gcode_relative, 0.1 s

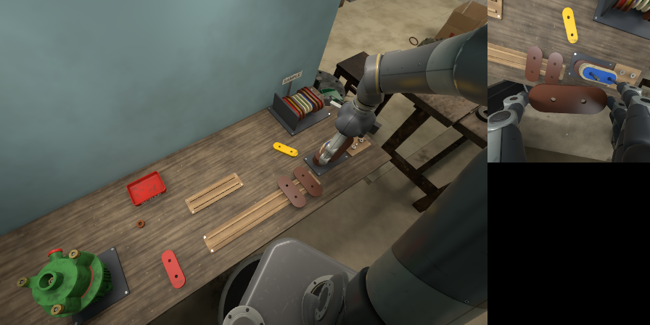R 518 122 229, 0 0 -100, 96 -27 1, 141, tips 0 -84 176, 30 95 176, 0 80 179, -30 94 176. Base. Head 29 60. Camera -1 189 846, 44 24 -87, 49 -87 0

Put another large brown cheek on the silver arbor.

G91 G1 X16.3 Y-9.2 Z-1.4 A0.1 B-0.1 C-3.2 S125.7
